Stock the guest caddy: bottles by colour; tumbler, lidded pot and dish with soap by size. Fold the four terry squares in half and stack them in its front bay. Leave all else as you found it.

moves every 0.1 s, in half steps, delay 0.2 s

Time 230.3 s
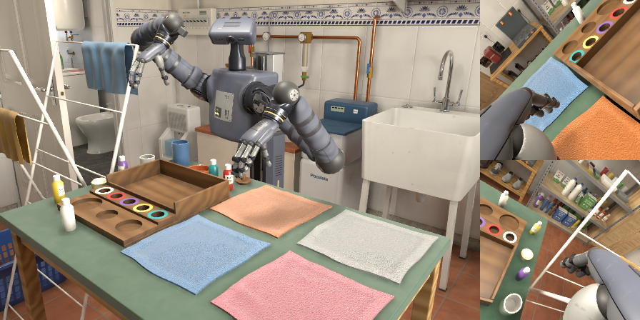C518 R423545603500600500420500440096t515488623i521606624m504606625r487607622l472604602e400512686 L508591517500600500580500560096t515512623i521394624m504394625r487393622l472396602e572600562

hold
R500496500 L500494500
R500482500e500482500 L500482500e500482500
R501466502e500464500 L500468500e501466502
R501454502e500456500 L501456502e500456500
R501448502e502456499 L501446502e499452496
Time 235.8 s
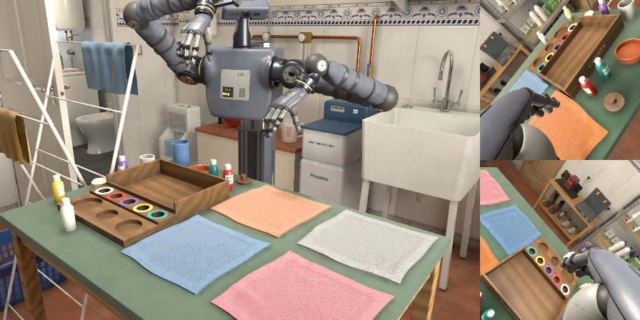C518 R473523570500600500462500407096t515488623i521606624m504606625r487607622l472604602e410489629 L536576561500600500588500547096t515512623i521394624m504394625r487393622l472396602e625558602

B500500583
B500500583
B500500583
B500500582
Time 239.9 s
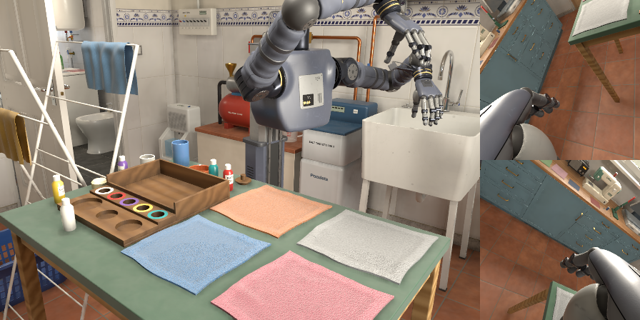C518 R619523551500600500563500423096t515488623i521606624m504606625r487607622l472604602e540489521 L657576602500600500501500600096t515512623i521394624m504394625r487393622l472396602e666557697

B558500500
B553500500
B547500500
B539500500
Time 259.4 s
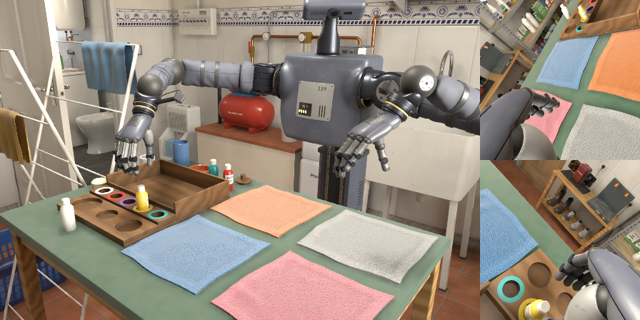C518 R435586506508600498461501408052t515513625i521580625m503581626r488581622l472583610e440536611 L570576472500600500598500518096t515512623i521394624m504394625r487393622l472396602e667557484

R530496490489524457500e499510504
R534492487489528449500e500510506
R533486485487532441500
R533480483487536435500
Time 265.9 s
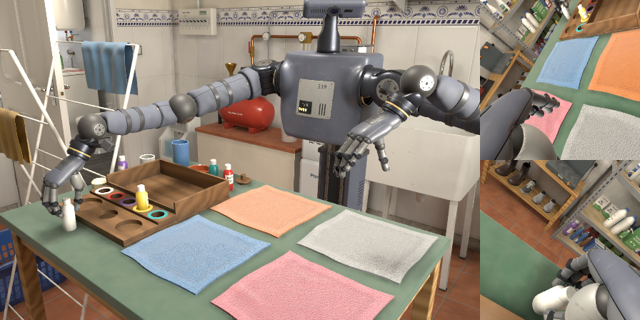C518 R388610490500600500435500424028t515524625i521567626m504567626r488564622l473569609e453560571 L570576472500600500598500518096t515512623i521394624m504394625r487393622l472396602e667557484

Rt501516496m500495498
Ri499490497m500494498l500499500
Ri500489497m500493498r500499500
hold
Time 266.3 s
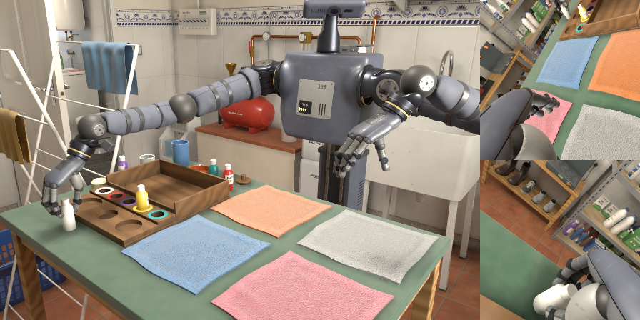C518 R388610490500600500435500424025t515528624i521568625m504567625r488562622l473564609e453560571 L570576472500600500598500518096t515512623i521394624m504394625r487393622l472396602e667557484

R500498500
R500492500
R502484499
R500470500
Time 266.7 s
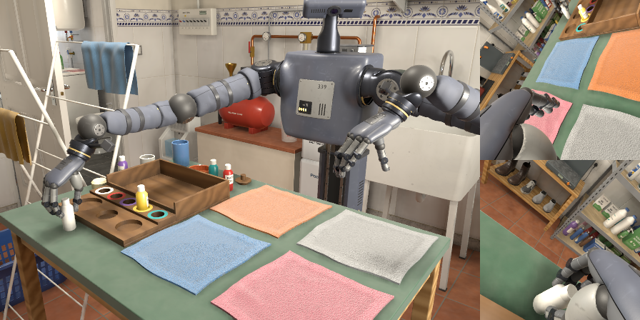C518 R388610490500600500435500424024t515527624i521567625m504567625r488561622l472563609e453560571 L569576472500600500598500518096t515512623i521394624m504394625r487393622l472396602e667557484

R501458502
R501452504
R502454508
R504462524500502500500
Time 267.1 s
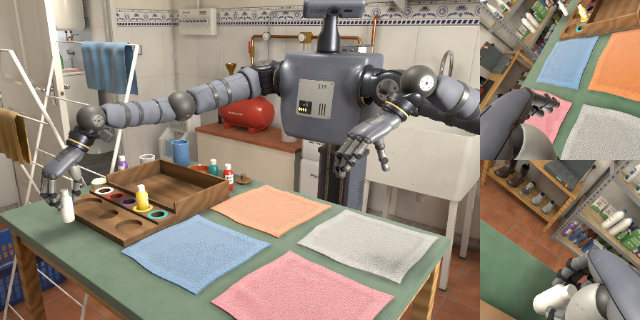C518 R388603490500600500435500424024t515527624i521567625m504567625r488561622l472563609e452559572 L570576472500600500598500518096t515512623i521394624m504394625r487393622l472396602e667557484

R507476544
R508488564500502500500
R512496578499504498500
R515500583499504498500e478520597
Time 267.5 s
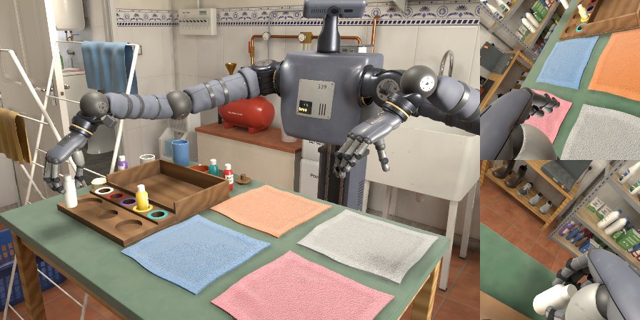C518 R389596497500600500434500425024t515527624i521567625m504567625r488561622l472563609e448559580 L570576472500600500598500518096t515512623i521394624m504394625r487393622l472396602e667557484

R515500581500504500500
R515500581500504500500
R515500581499504498500
R515500581501504498500
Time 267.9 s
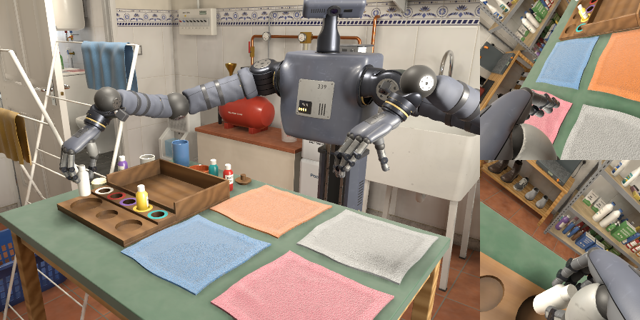C518 R392596515499600500432499427024t515527624i521567625m504567625r488561622l473563609e444564601 L569576472500600500598500518096t515512623i521394624m504394625r487393622l472396602e667557484

R512500579501504498500
R511506567
R509510549500502500500
R506518530500502500500
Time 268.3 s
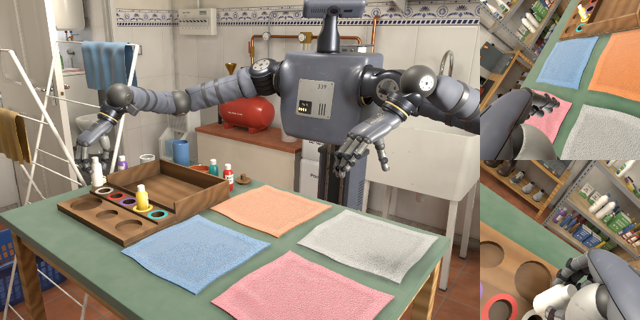C518 R395596533500600500429500429024t515527624i521567625m504567625r488561622l472563609e443565620 L569576472500600500598500518096t515512623i521394624m504394625r487393622l472396602e667557484

R501522512
R501518502
R500512500
hold
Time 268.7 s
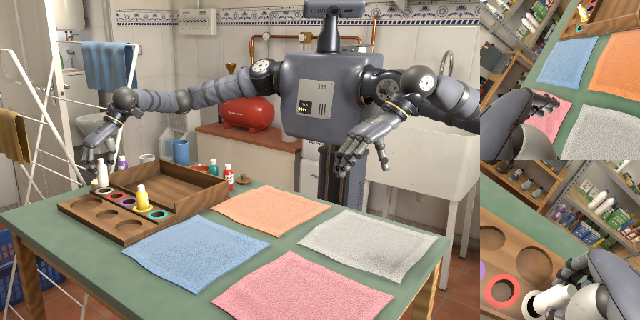C518 R396600538500600500429500430024t515527624i521567625m504567625r488561622l472563609e445565628 L570576472500600500598500518096t515512623i521394624m504394625r487393622l472396602e667557484

hold
R500500500
R500500500
hold
R500502500
R500506500
R500510500
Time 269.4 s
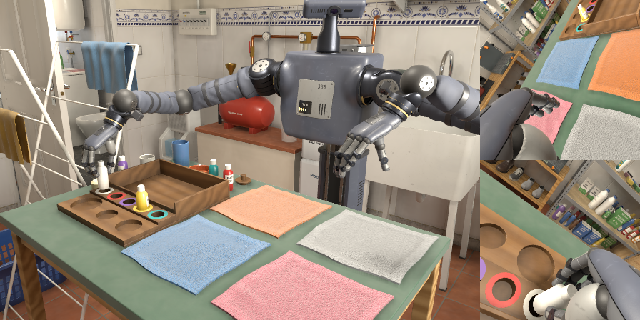C518 R396601538500600500429500430024t515527624i521567625m504567625r488561622l472563609e445566628 L569576472500600500598500518096t515512623i521394624m504394625r487393622l472396602e667557484

R500514500
R502518501
R502520501
R501518502
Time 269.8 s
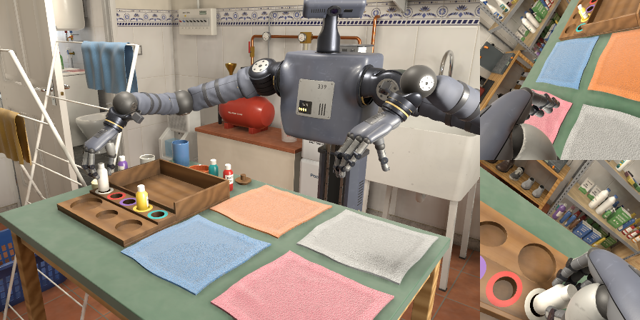C518 R396603538500600500429500430024t515527624i521567625m504567625r488561622l472563609e445567628 L570576472500600500598500518096t515512623i521394624m504394625r487393622l472396602e667557484

R500516500
R500512500
R500508500
hold
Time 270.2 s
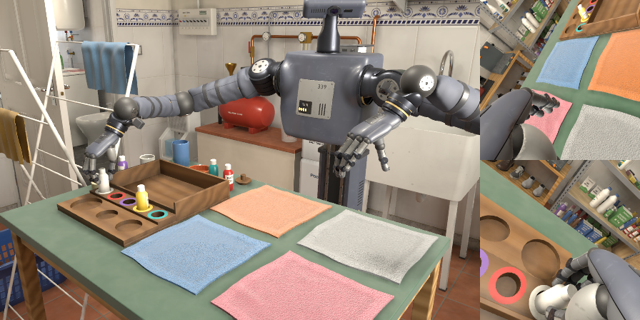C518 R396607538500600500429500430024t515527624i521567625m504567625r488561622l472563609e446568629 L570576472500600500598500518096t515512623i521394624m504394625r487393622l472396602e667557484

hold
Rt501511497i499492498m501495498
Rt500504499i500497499m500498499
Rt500499500i500501500m500501500r500501500l500501500
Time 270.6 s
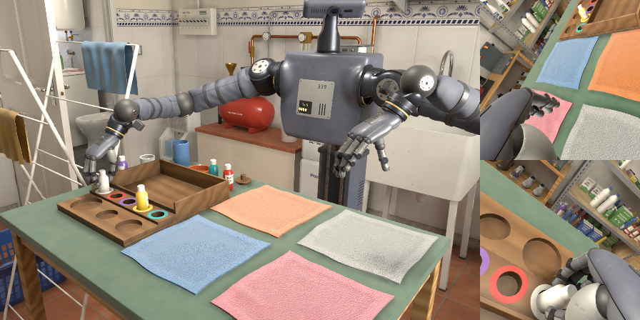C518 R396608538500600500429500430024t515527624i521567625m504567625r488561622l472563609e446568629 L570576472500600500598500518096t515512623i521394624m504394625r487393622l472396602e667557484

Rt500498500i500502500m500502500r500503500l500503500
Rt500497500i500504500m500504500r500504500l500504500
Rt500496500i500504500m500504500r500505500l500505500
Rt500489500i500512500m500512500r500513500l500515500
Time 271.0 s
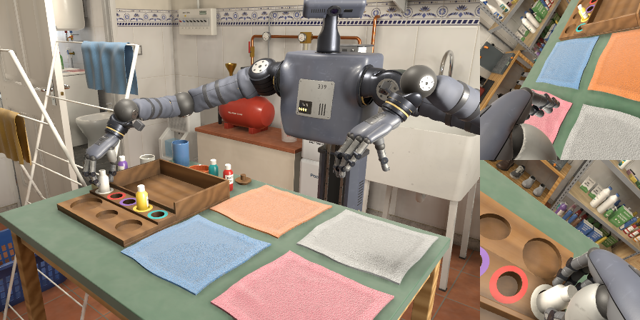C518 R396608538500600500429500430029t515525624i521569625m504568625r488563622l472565609e446568629 L570576472500600500598500518096t515512623i521394624m504394625r487393622l472396602e667557484

Ri500509500m500510500l500515500
Rr500511500l500512500
Rr500507499
hold
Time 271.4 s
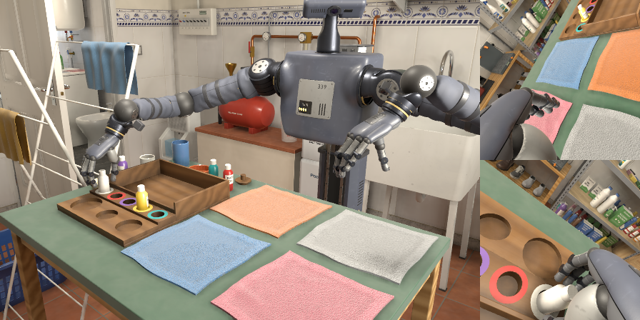C518 R396608538500600500429500430049t515515624i521579625m504579625r487575622l472580609e446568629 L570576472500600500598500518096t515512623i521394624m504394625r487393622l472396602e667557484

hold
Rr500501500
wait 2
R500492500
R500480500
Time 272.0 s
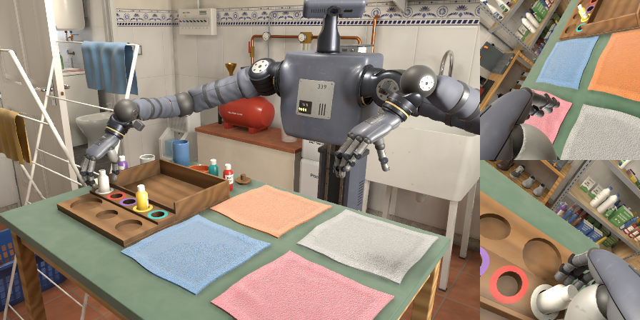C518 R396608538500600500429500430052t515513624i521580625m504580625r487581621l472583609e446568629 L570576472500600500598500518096t515512623i521394624m504394625r487393622l472396602e667557484

R500464500
R501450502
R502444506e492476502
R502450514e494474510
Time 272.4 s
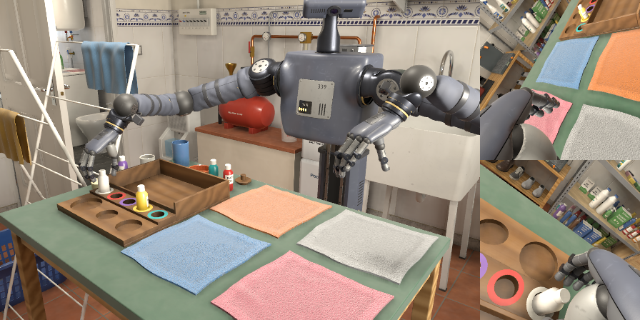C518 R396603538500600500429500430052t515513624i521580625m504580625r487581621l472583609e445567629 L569576472500600500598500518096t515512623i521394624m504394625r487393622l472396602e667557484

R503464534500502500500
R506478556
R507490577500504500500
R509496589
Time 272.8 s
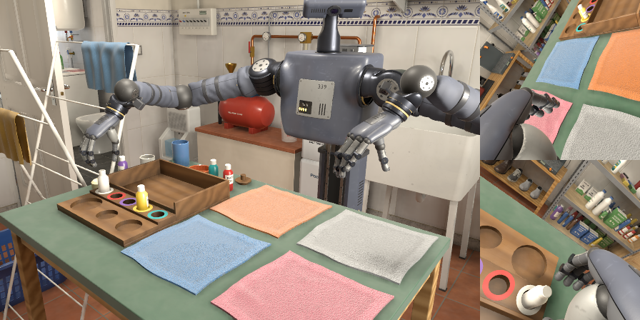C518 R397593544500600500428500430052t515513624i521580625m504580625r487581621l472583609e444562632 L570576472500600500598500518096t515512623i521394624m504394625r487393622l472396602e667557484

R509498591499504498500
R509500589
R508504585500502500500
R507506577500504500500
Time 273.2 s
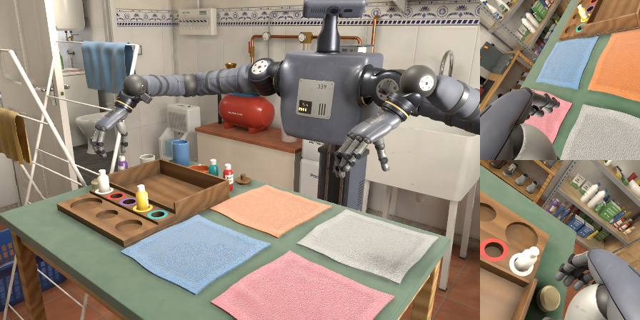C518 R398592561500600500426500432052t515513624i521580625m504580625r487581621l472583609e449553650 L569576472500600500598500518096t515512623i521394624m504394625r487393622l472396602e667557484

R506518556
R503534534
R500544515
R499550502
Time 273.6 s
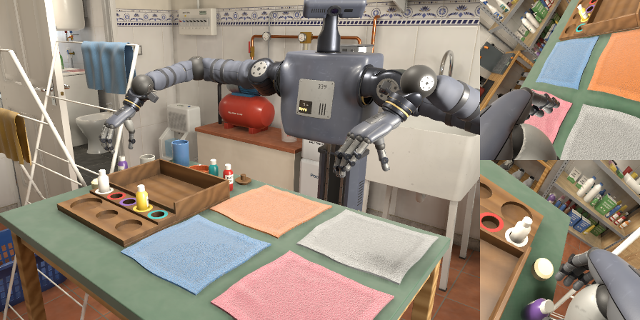C518 R400594577500600500425499434052t515513624i521580625m504580625r487581621l472583609e457539663 L570576472500600500598500518096t515512623i521394624m504394625r487393622l472396602e667557484

R500550500
R500546500
R500534500
R500520500
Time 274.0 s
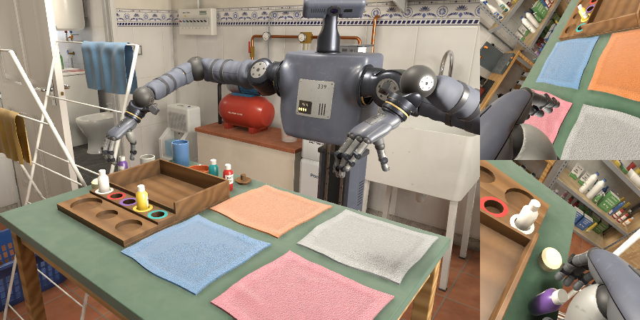C518 R400606579500600500425500434052t515513624i521580625m504580625r487581621l472583609e457539663 L569576472500600500598500518096t515512623i521394624m504394625r487393622l472396602e667557484

R500510500
hold
hold
hold
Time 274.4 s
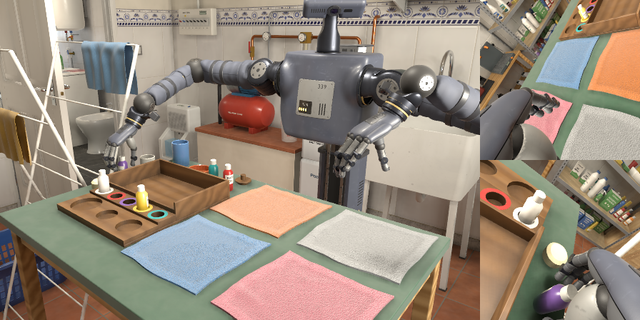C518 R400610579500600500425500434052t515513624i521580625m504580625r487581621l472583609e456541662 L570576472500600500598500518096t515512623i521394624m504394625r487393622l472396602e667557484

Rt500509500i500492500m500491500r500492500l500492500
Rt500512500i500488500m500488500r500488500l500488500
Rt500512500i500488500m500488500r500488500l500488500
Rt500510500i500495500m500495500l500495500
Rt500503500i500495500m500495500r500495500l500495500
Rt500500499i499498500m500499500r500494500l500494500
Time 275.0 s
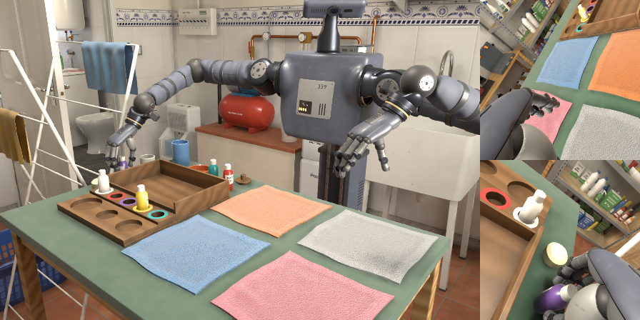C518 R400610579500600500425500434031t515523624i521569625m504570625r487570621l472572609e456541662 L570576472500600500598500518096t515512623i521394624m504394625r487393622l472396602e667557484

Rt501506498i499494499m500497499
Rt501514496i499493498m500497498
Rt501516496i500492497m500496498
Rt501516496i500491497m500495498r500498500l501498500
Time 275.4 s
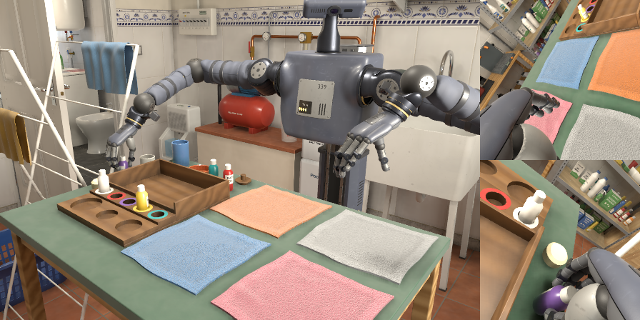C518 R400610579500600500425500434027t515525624i521567626m504567626r487564621l472566609e456541662 L570576472500600500598500518096t515512623i521394624m504394625r487393622l472396602e667557484

Ri500490498
Rm501494499
hold
R500494500
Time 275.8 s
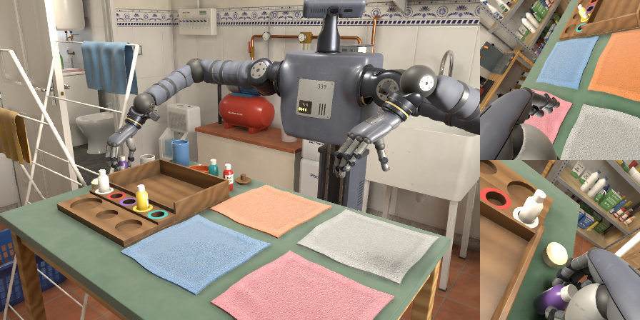C518 R400610579500600500425500434025t515527624i521567625m503567625r487561621l473563609e456541662 L570576472500600500598500518096t515512623i521394624m504394625r487393622l472396602e667557484

R500486500
R500474500
R502458499
R502444499
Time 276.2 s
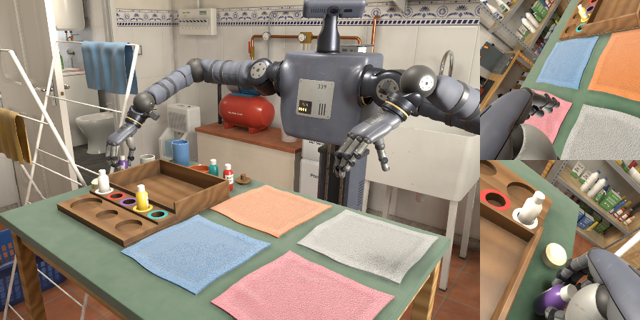C518 R400609579500600500425500434025t515527624i521567626m504567626r487561621l473563609e456540663 L569576472500600500598500518096t515512623i521394624m504394625r487393622l472396602e667557484

R500440500
R501442496
R505450486500498500500
R510462468502494499500
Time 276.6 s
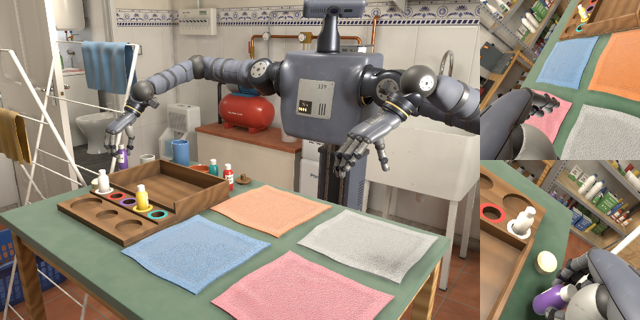C518 R400600579500600500425500434025t515527624i521567626m504567626r487561621l473563609e458537664 L570576472500600500598500518096t515512623i521394624m504394625r487393622l472396602e667557484

R518478444500492500500
R524492426500490500500
R526498417500488500500
R527500414500488500500e469558438
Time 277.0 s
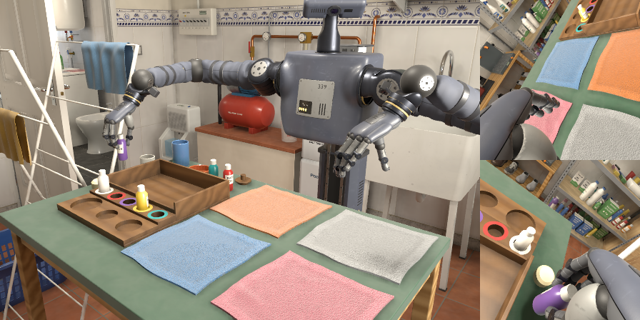C518 R402590572500600500428500431025t515527624i521567626m504567626r487561621l473563609e455542661 L570576472500600500598500518096t515512623i521394624m504394625r487393622l472396602e667557484

R529500414500488500500
R531500413500486500500
R529502414500486500500
R527502414500488500500
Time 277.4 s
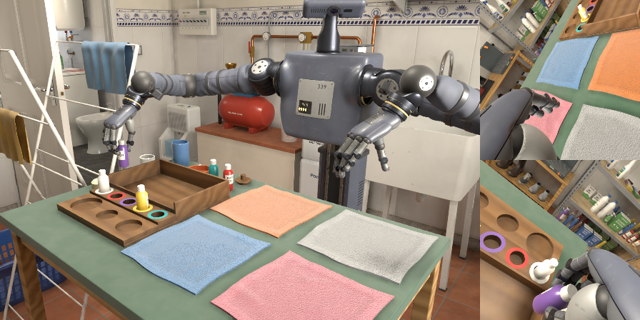C518 R408589553500600500434500425025t515527624i521567626m504567626r487561621l473563609e448555647 L569576472500600500598500518096t515512623i521394624m504394625r487393622l472396602e667557484

R529502414500488500500
R529506420498488501500
R526512427498490501500
R522522441
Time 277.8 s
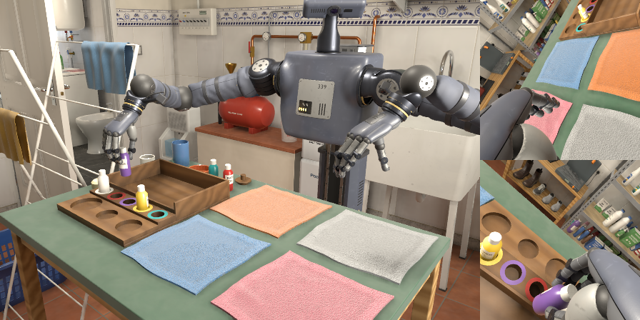C518 R415590534500600501442501418025t515527624i521567626m504567626r487561621l473563609e444564629 L569576472500600500598500518096t515512623i521394624m504394625r487393622l472396602e667557484

R515530453500498500500
R510536468
R506534484
R503524495
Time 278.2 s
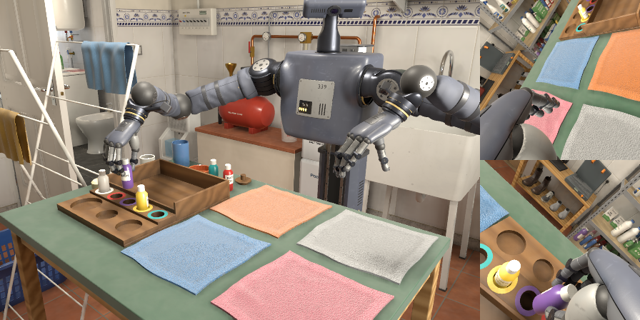C518 R420595520500600500446500416025t515527624i521567626m504567626r487561621l473563609e444569617 L570576472500600500598500518096t515512623i521394624m504394625r487393622l472396602e667557484

R500516500
R500510500
hold
hold
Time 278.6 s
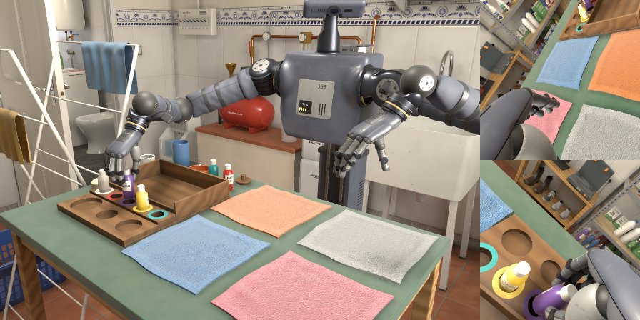C518 R420600518500600500446500416025t515527624i521567626m504567626r487561621l473563609e445571615 L570576472500600500598500518096t515512623i521394624m504394625r487393622l472396602e667557484

hold
R501502502
R501506502
R500510500t502514497i499490497m500494498
R500514500
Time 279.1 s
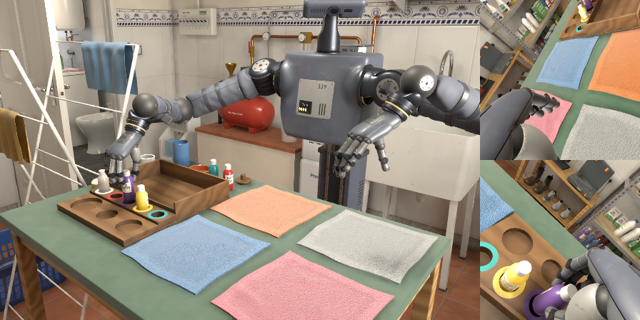C518 R420601518500600500446500416025t515527624i521567626m504567626r487561621l473563609e445571616 L570576472500600500598500518096t515512623i521394624m504394625r487393622l472396602e667557484

R500518500
R500520500
R500518500
R500516500
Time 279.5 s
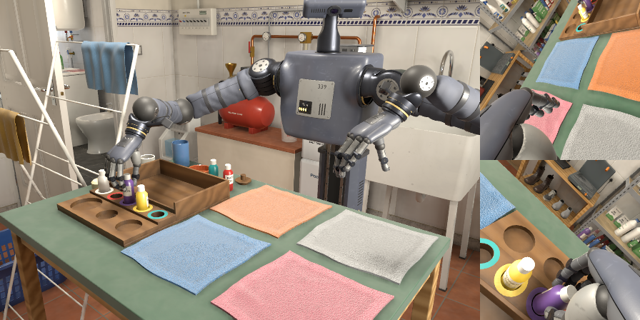C518 R420604518500600500446500416025t516527624i521566625m504566626r487561621l473563609e446573616 L570576472500600500598500518096t515512623i521394624m504394625r487393622l472396602e667557484

R500512500t500513497i500491498m500496498
R500508500
Rt500512497i500492498
hold
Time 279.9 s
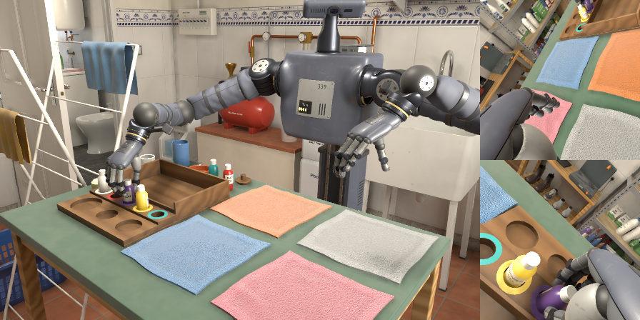C518 R420608517500600500446500416025t516526624i521566625m504566625r487561621l473563609e446574616 L570576472500600500598500518096t515512623i521394624m504394625r487393622l472396602e667557484

Rt501512497
hold
Rt501510498i499494498m500497499
Rt500503500i500498500m500499500
Rt500499500i500501500m500501500r500501500l500501500
Rt500498500i500502500m500502500r500503500l500503500
Rt500497500i500503500m500503500r500504500l500504500
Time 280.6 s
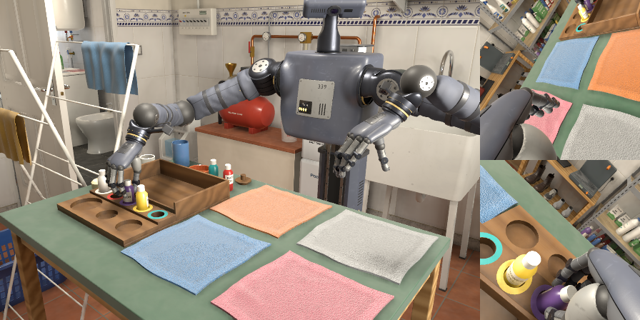C518 R420608517500600500446500416026t515526625i522567626m504567625r487561621l473563609e446574616 L570576472500600500598500518096t515512623i521394624m504394625r487393622l472396602e667557484

Rt500496500i500504500m500504500r500505500l500505500
Rt500492500i500509500m500509500r500514500l500513500
Rr500511500l500513500
Rr500510500
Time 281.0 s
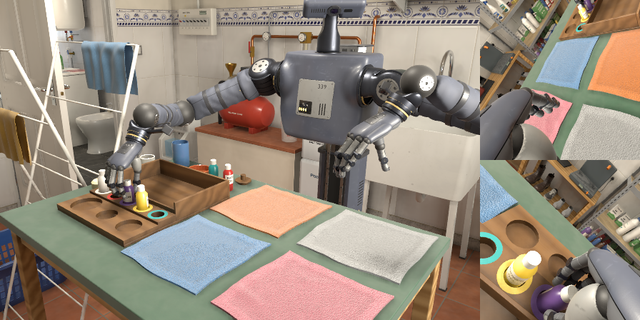C518 R420608517500600500446500416034t515522625i522571626m504571625r487566621l473568609e446574616 L570576472500600500598500518096t515512623i521394624m504394625r487393622l472396602e667557484

hold
hold
hold
hold
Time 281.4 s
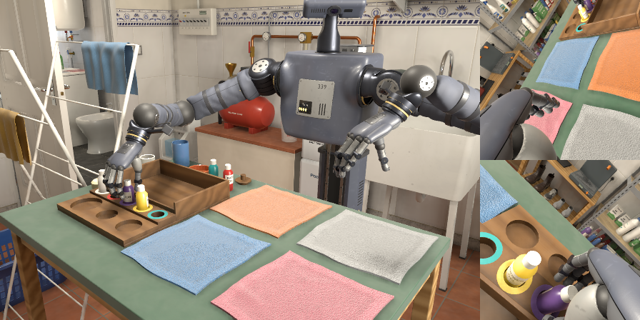C518 R420608517500600500446500416047t515516625i522578626m503577625r487578621l473580609e446574616 L570576472500600500598500518096t515512623i521394624m504394625r487393622l472396602e667557484

hold
R500498500e498492501 L500498500
R500490500e498484501 L500490500e500490500
R500478500e498476501 L500478500e500478500
R500468500e500466500 L500466500e500466500
R500458500e500458500 L501458502e500458500
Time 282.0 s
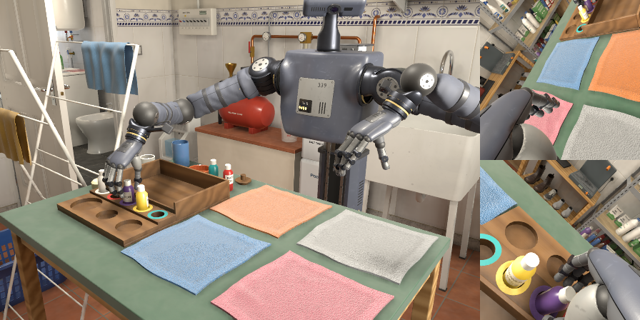C518 R420607517500600500446500416047t515516625i522578626m503577625r487578621l473580609e446572616 L569575472500600500598500518096t515512623i521394624m504394625r487393622l472396602e667556484

R500450500e499456498 L501450502e499450498
R502448499e498456499 L500450500e501448498
R502454499e498460501 L500454500e501454498
R500462500e500464500 L500462500e500462500
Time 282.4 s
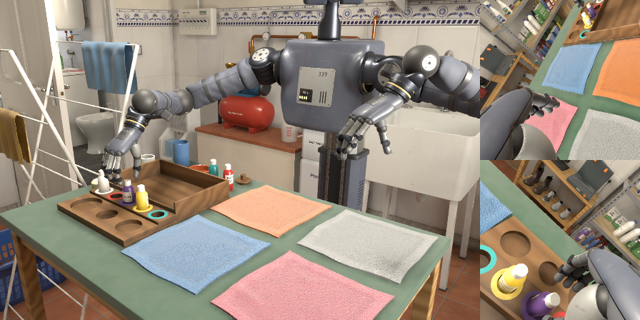C518 R420597517500600500446500416047t515516625i522578626m503577625r487578621l473580609e446564616 L570564472500600500598500518096t515512623i521394624m504394625r487393622l472396602e667547484

R500462500e500462500 L500464500e500464500
R500464500e500462500 L500464500e500464500
R500466500e500464500 L500464500e500464500
R500466500e502466499 L500464500e500466500
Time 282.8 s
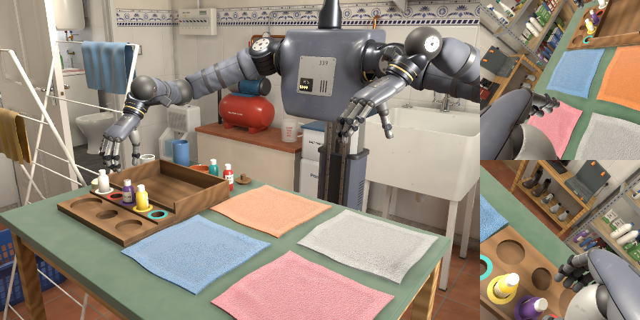C518 R420588517500600500446500416047t515516625i522578626m503577625r487578621l473580609e446555616 L570555472500600500598500518096t515512623i521394624m504394625r487393622l472396602e667537484

R500462500e500462500 L500462500e500462500
R501462502e501462502 L500464500e500464500
R501462502e501462502 L500462500e500464500
R500462500e500462500 L500462500e500462500
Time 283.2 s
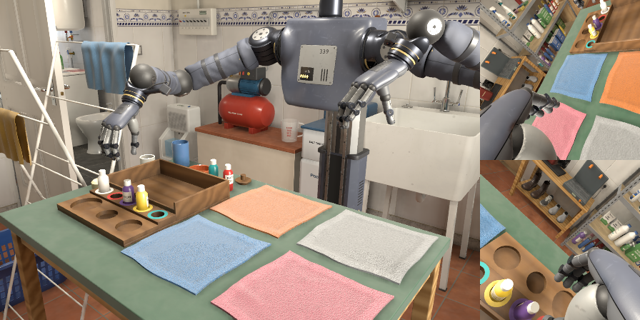C518 R420579517500600500446500416047t515516625i522578626m503577625r487578621l473580609e446547616 L569547472500600500598500518096t515512623i521394624m504394625r487393622l472396602e667529484

R500462500e500462500 L500462500e500462500
R500462500e500462500 L500462500e500462500
R500462500e500462500 L500462500e500462500
R500464500e500462500 L501464502e501464502
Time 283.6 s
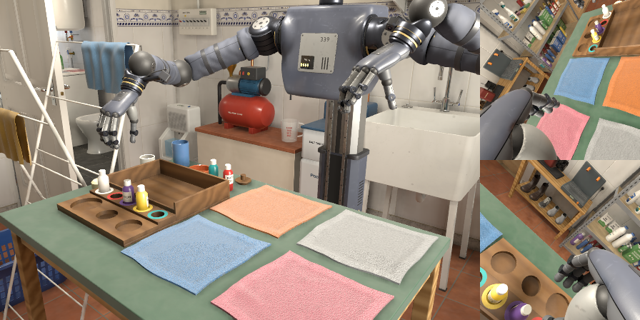C518 R420571517500600500446500416047t515516625i522578626m503577625r487578621l473580609e446538616 L569539472500600500598500518096t515512623i521394624m504394625r487393622l472396602e667521484

R500464500e500462500 L501464502e501466502
R500470500e502464499 L500470500e499470502
R500478500e502472501 L500478500e499480502
L500490500
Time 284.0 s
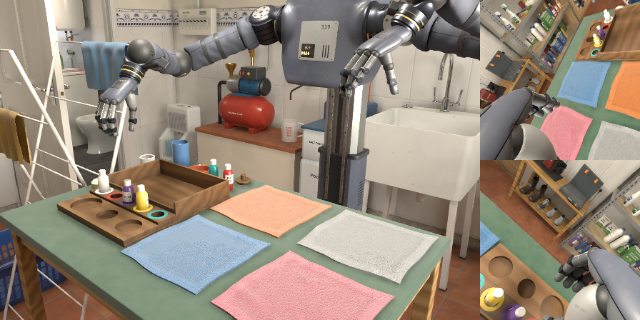C518 R420563517500600500446500416047t515516625i522578626m503577625r487578621l473580609e446530616 L570531472500600500598500518096t515512623i521394624m504394625r487393622l472396602e667512484

hold
hold
hold
hold
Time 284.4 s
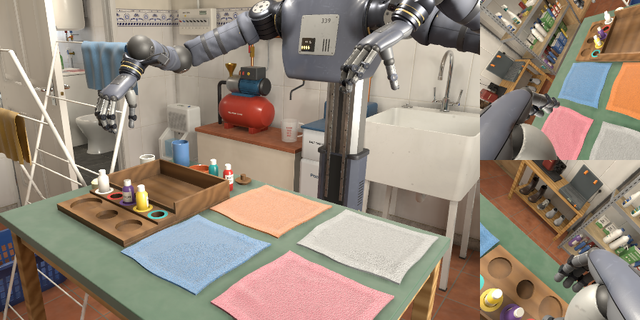C518 R420561517500600500446500416047t515516625i522578626m503577625r487578621l473580609e446526616 L570529472500600500598500518096t515512623i521394624m504394625r487393622l472396602e667510484

R511504510t500502500i499498500m501498500r500498500l500499500
R524512521500502500500
R543522536500504500500r500499500
R556530549500506500500
